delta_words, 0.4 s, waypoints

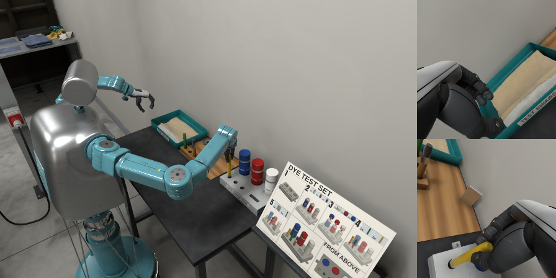R 53 884 1112, 0 100 0, 26 0 96, 10, tips 16 31 125, 21 56 126, 4 55 126. L -376 847 1526, 12 99 7, -85 14 -52, 33, tips 15 -23 124, 21 -71 125, 4 -71 125. Base. Camera 1038, -2 57 82, 100 4 0

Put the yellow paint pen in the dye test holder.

R down 3 tipaway 0 close 10t501511497i500493497m500495498 L right 0 open 1t500500500i500500500m500500500 B500500500
